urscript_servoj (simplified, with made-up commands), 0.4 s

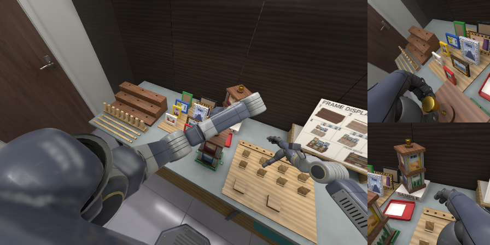R joints 51 60 -95 80 69 -32 39, 583 -117 287, -1 58 -81, 100 2 0, 96, tips 15 -31 112, 21 124 112, 4 125 113, -13 125 109, -29 120 90. L joints -6 55 -36 58 -8 -115 99, 585 125 336, 0 -1 -100, -25 -97 1, 15, tips 15 -32 123, 23 -65 125, 6 -61 124, -10 -43 56, -22 -41 51. Torso joints 814. Base. Head 30 48. Camera 103 39 873, 57 33 -75, 50 -87 0
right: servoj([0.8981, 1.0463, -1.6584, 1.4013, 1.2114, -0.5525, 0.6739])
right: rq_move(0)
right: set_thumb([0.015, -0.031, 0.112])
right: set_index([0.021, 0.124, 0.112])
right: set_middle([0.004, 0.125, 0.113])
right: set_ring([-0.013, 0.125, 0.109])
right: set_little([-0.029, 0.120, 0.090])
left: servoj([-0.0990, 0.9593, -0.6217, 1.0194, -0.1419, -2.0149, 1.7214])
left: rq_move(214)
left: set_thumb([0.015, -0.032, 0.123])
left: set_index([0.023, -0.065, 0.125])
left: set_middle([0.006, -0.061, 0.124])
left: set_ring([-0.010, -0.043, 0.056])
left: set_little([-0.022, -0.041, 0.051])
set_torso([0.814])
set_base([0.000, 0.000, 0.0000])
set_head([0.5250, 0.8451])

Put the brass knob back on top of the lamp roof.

right: set_thumb([0.015, -0.031, 0.111])
right: set_index([0.021, 0.124, 0.111])
right: set_middle([0.004, 0.125, 0.112])
right: set_little([-0.029, 0.121, 0.089])
left: servoj([-0.1063, 0.9165, -0.6235, 1.0096, -0.1525, -1.9756, 1.7497])
left: rq_move(254)
left: set_thumb([0.017, -0.054, 0.115])
left: set_index([0.021, -0.048, 0.119])
left: set_middle([0.006, -0.052, 0.120])
left: set_little([-0.021, -0.041, 0.051])
set_base([0.000, 0.000, 0.0001])
